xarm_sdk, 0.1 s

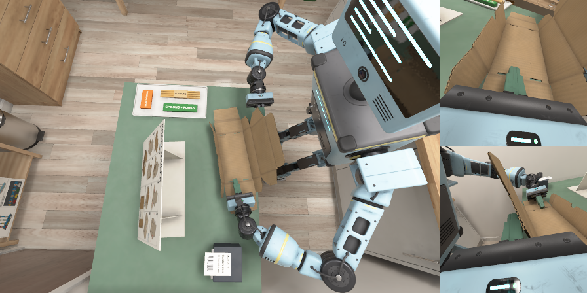R 333 -48 987, 4 99 -12, 100 -4 1, 0. L 476 179 866, 1 -91 -41, -100 -1 -1, 0. Base. Camera 607 261 1770, -9 -27 -96, -99 15 5
right.set_servo_cartesian([333.4, -48.0, 987.0, 173.4, -83.1, 94.1])
right.set_gripper_position(0)
left.set_servo_cartesian([476.0, 178.7, 866.3, -178.5, -65.9, -91.0])
left.set_gripper_position(0)
base.move(0.0, 0.0, 0.0)

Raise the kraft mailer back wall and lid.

right.set_servo_cartesian([384.3, -48.7, 993.4, 176.4, -81.3, 90.6])
left.set_servo_cartesian([472.9, 176.6, 848.6, -180.4, -63.7, -89.6])
left.set_gripper_position(4)
